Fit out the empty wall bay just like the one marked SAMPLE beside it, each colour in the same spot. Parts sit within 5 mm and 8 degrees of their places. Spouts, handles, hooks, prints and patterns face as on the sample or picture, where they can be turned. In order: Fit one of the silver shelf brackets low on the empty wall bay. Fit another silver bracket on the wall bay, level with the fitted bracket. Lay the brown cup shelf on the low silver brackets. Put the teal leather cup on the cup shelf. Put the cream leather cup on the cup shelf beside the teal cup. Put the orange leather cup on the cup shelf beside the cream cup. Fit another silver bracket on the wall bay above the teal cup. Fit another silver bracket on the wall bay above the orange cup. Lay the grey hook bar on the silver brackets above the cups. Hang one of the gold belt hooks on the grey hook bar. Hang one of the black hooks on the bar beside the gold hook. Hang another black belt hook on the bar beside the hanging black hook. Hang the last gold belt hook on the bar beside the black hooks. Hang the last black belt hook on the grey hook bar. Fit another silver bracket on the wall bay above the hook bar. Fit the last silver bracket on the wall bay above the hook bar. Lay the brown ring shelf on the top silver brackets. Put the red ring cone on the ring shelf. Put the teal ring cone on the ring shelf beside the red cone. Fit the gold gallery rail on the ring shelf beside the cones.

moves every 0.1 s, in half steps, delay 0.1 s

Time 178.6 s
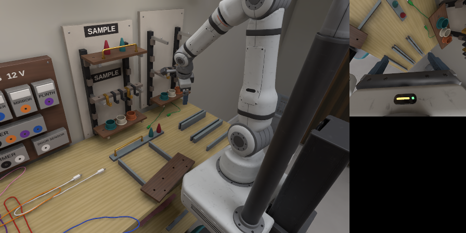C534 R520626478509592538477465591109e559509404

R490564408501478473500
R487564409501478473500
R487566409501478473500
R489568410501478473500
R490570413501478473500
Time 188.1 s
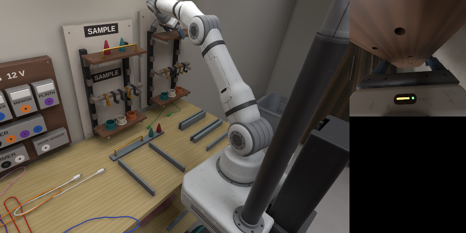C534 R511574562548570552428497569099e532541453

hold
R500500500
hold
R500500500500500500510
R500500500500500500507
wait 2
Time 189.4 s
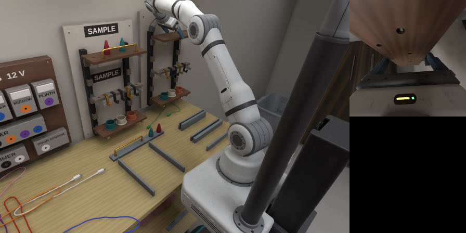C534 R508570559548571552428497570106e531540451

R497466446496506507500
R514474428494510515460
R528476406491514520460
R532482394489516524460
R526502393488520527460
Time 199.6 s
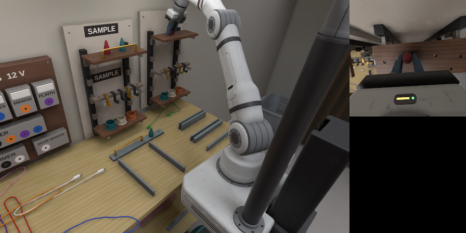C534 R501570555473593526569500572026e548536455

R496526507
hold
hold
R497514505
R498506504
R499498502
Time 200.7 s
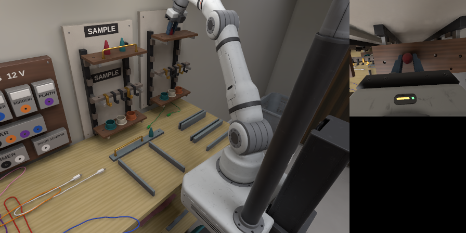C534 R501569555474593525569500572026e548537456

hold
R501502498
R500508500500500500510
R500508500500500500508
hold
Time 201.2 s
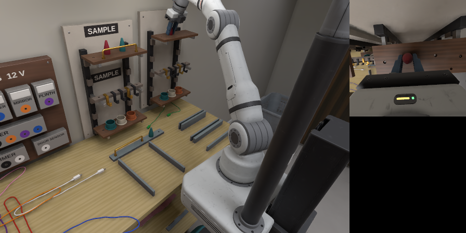C534 R501570555474593525569500572029e548536455

hold
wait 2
R506482494
R511464488
R518452480
R522460471500496500507
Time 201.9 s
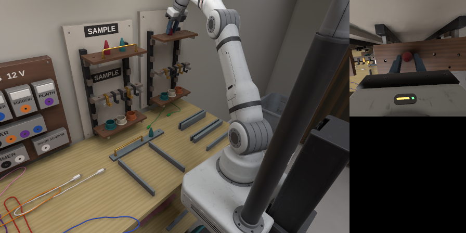C534 R502566554474593525569500572034e549535454

R527492453501492503500
R533528434501488503500
R538550416501486503500
R539558410501484503500
R531570412501484503500
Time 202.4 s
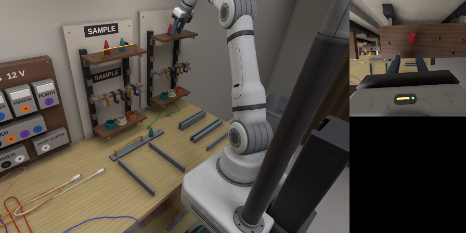C534 R510569539470592524563501578041e558519434

R523578415501482503500
R510586422501482503500
R499594429501482503500
R485600440501482503500
R474602447500482504500
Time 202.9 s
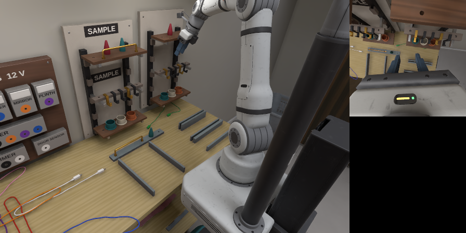C534 R513591519463591520550501587041e562513421

R466602454500484504500
R462602457501484503500
R461602459501484503500
R461602459501484503500
R462602461501484503500
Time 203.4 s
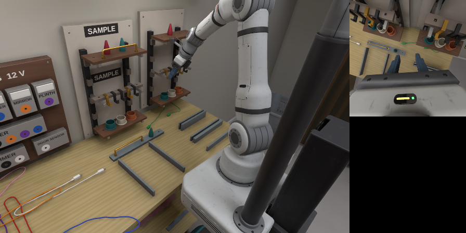C534 R504617508458589515536501593041e557516426

R462602461501484503500
R462602461501484503500
R462602461503484504500
R461602463503484504500
R461602463500484504500
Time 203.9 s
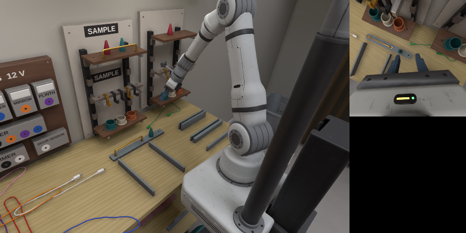C534 R494643498454588510523501597041e547523438

R460602465500482504500
R461600468503484504500
R465590472503486504500
R473576479501488503500
R483558489
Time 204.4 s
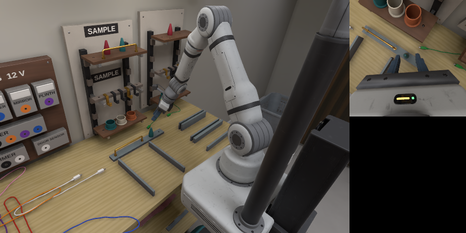C534 R484668490450586504509501600041e535537450

R490544493502496501500
R495524497
R499510497
hold
hold
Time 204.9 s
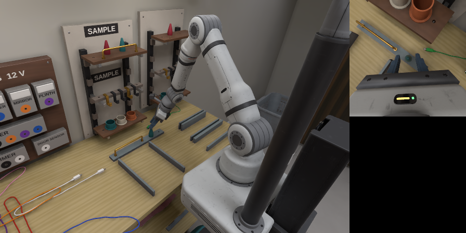C534 R482676488449586503507500600041e532541453

hold
R501514503
R502530501
R500542500
R500542500
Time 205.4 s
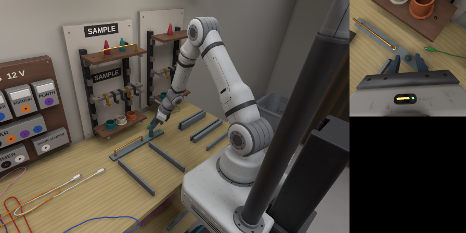C534 R482681489449586504507500600041e531545456

R500542500
R500542500
R500540500
R500534500
R500520500
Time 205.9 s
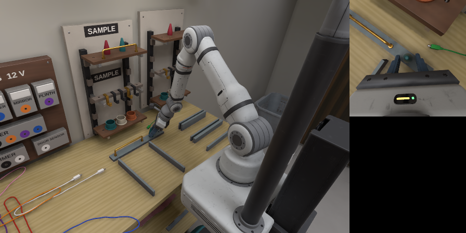C534 R482692489449586504507500600041e528553461

hold
hold
R501498498500500500476
hold
hold
R500500500
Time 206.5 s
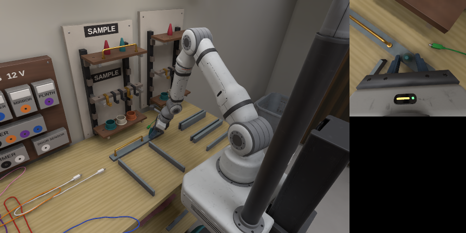C534 R482693489449586504507500600033e528554461

hold
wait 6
R499500502
hold
hold
hold
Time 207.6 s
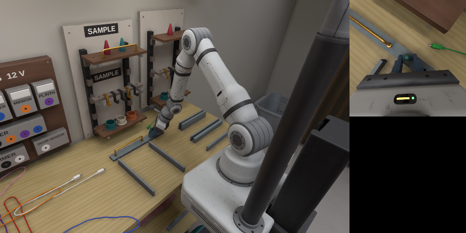C534 R482693489449586504507500600026e528554461

R502480501
R504458502
R507440508500504500500
R514434517500506500500
R522420530500510500500
R529404538500512500500
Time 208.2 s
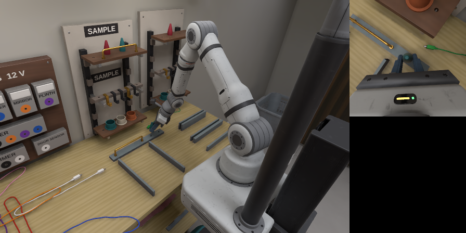C534 R484680491449586505510500600026e534543455

R532394542500512500500
R531394544500512500500
R532394547500514500500
R533394545500514500500
R533392545500514500500
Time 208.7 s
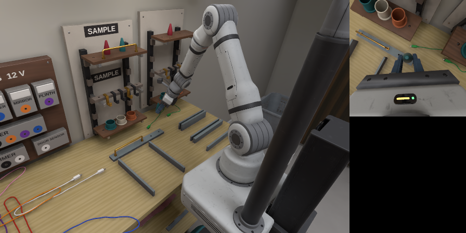C534 R492654502450586511521500598026e547528444

R531394544499514502500
R533394545499514502500
R533394545500514500500
R533392545502514501500
R531394544502514501500
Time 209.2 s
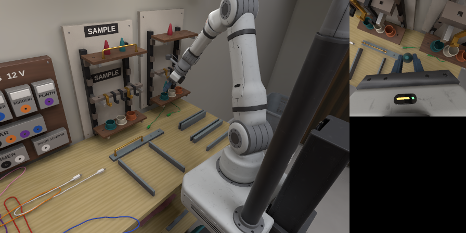C534 R501626513452586517533500594026e556519433

R533394545500514500500
R533394545500514500500
R533394545500514500500
R533394545500514500500
R533394545500514500500
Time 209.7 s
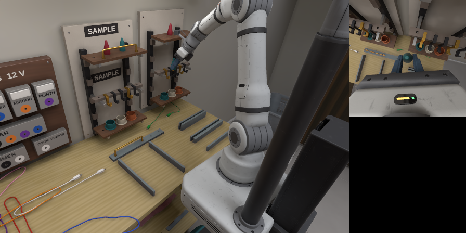C534 R509599525454586523544500590026e561516428

R533394545500514500500
R532394547502514501500
R530398550502516501500
R524406565500516500500
R515418581499516502500
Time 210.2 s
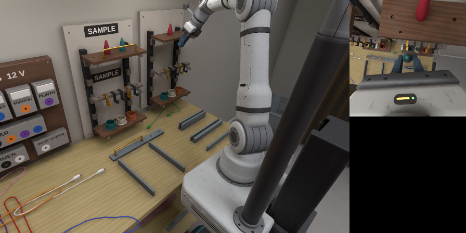C534 R518572536457586529556500583026e563517431

R502442601499516502500
R490466611502518501500
R482488609502516501500
R477504597502512501500
R483520570502508501500
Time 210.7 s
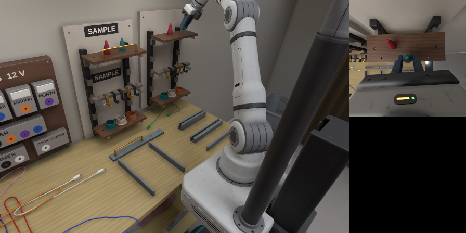C534 R517561561461586534567500574026e558534455

R487528545
R492518519502502501500
hold
hold
hold
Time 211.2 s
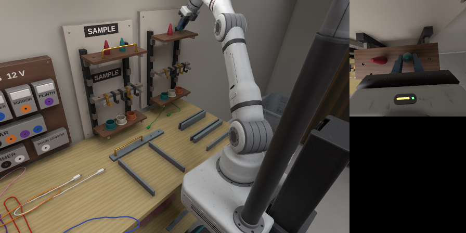C534 R515565570462585536569500572026e556539461

hold
R498506499
R498510499
R498514499
R498514499498500499500
R500516500
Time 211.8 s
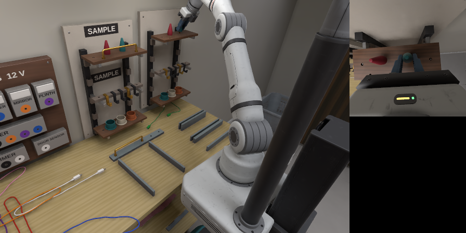C534 R514568569462585536569500572026e556539460

R502516501
R502512501
hold
hold
R498510504
R499516506
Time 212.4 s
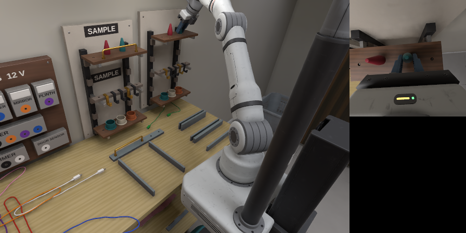C534 R515569570462586536569500572026e556538460

R499518506
hold
R499518506498500499500
hold
R500516504
R499510502
R500504500498500499510
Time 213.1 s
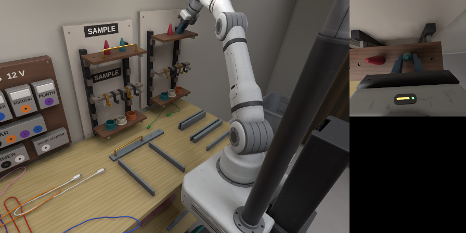C534 R515569570462585536569500573026e557538460

R500504500498500499508
hold
hold
hold
hold
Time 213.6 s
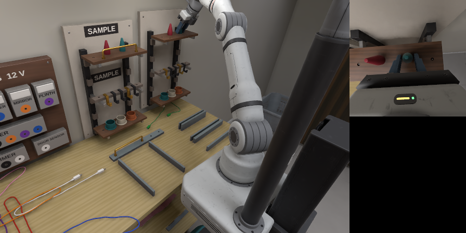C534 R514570570462585536569500573034e557538460

R508482493
R516464483
R522452476
R524458468500504500500
R521488452500512500500
R515520433501518498486
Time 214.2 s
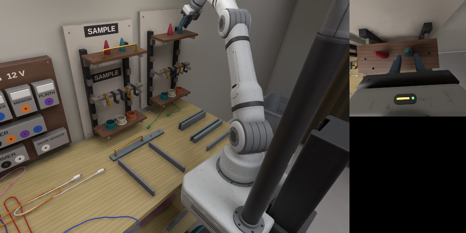C534 R519562564463585536570500571034e559530452

R513542412501524498500
R514552403501528498500
R510560401500530500500
R503566402500530500500
R494570406500530500500
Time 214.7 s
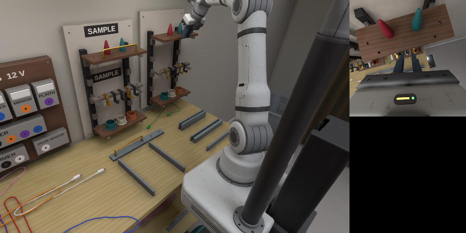C534 R522574542472585545585499553020e562514424

R485574410500530500500
R476574419500530500500
R468574428500530500500
R462570439500528500500
R460566447500526500500
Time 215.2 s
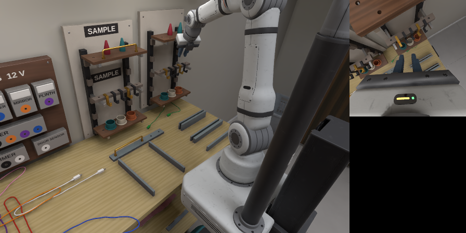C534 R516592522485584552596499529020e561511412

R459562450500524500500
R459562453500522500500
R459564453500522500500
R458566452502524501500
R455568449502526501500
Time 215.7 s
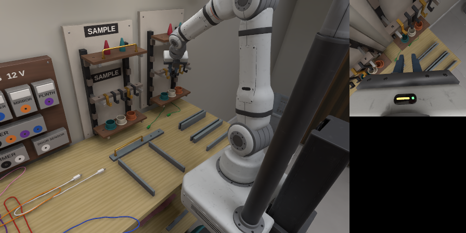C534 R506608509497584554600498509020e554512413

R452572445502528501500
R449576443499530502500
R448580440499530502500
R446582439502530501500
R446582439502530501500
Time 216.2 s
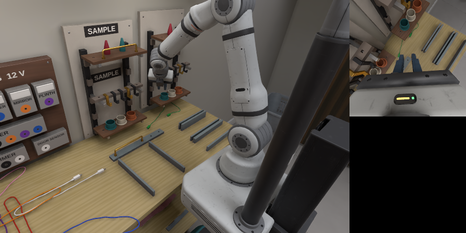C534 R492630493511583555598499482020e537518418

R445582438502530501500
R444582440500530500500
R443582442500530500500
R444582443502530501500
R443582445502530501500
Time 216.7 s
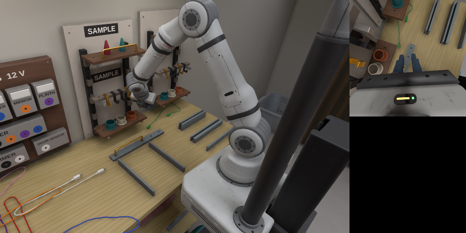C534 R478649480524582551591499459020e515531420

R441582445502530501500
R439584449501528503500
R440582452499528502500
R448572458500524500500
R459562467500520500500
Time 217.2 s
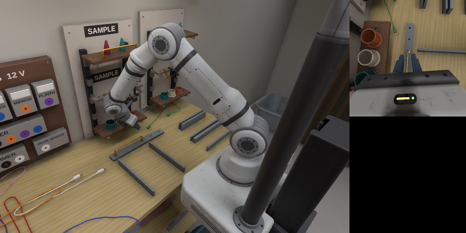C534 R463670467536582544577500437020e495551419

R473552479502512501500
R486542488501506503500
R494526494499502502500
hold
hold
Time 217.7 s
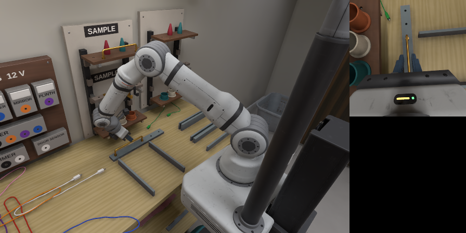C534 R458681462539582542572501431020e489560419

R502498501500500500500
hold
R500500500
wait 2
R500514500
R500528500
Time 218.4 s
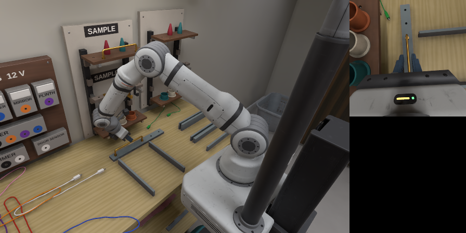C534 R458681463539582542572501430020e489560419

R500536500
R500532500
R501520498
hold
hold
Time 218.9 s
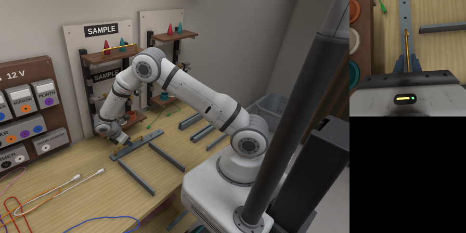C534 R458688462540582542572501430020e487565419

R500498500500500500480
hold
hold
hold
hold
hold
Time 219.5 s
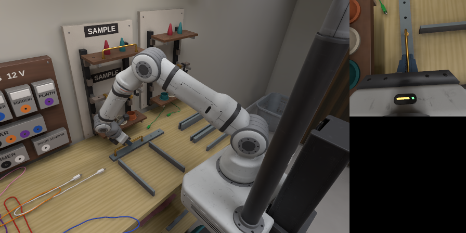C534 R458688462540582542572501430006e487565419

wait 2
R502478501
R504456502
R512438504
R524432511
R539420521
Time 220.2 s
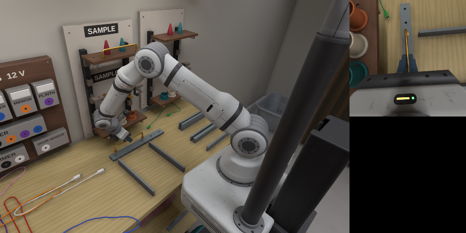C534 R460679463539582542572501431006e491556419

R550408529
R556402535
R556402539
R555404545
R556406548
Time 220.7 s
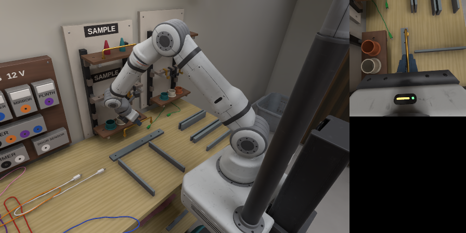C534 R472655471539582542572501431006e508537420

R554408552502500501500
R555410554
R554410556
R554410556
R554410556
